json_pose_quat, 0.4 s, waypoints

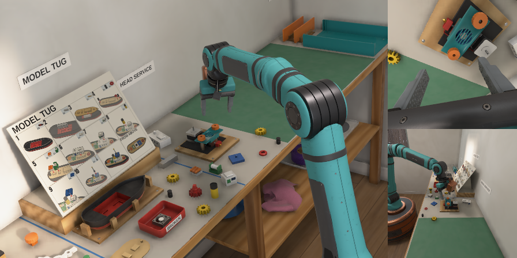R 843 -60 139, 26 -1 -96, 30 95 7, 79. Camera -713 708 1051, 80 -35 -49, -46 -88 -12
{"arm": {"position": [0.843, -0.060, 0.139], "rotation": [0.132, 0.154, 0.979, 0.017], "gripper": 0.079}}

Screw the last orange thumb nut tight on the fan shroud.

{"arm": {"position": [0.809, -0.059, 0.159], "rotation": [0.209, 0.015, 0.978, 0.026], "gripper": 0.095}}
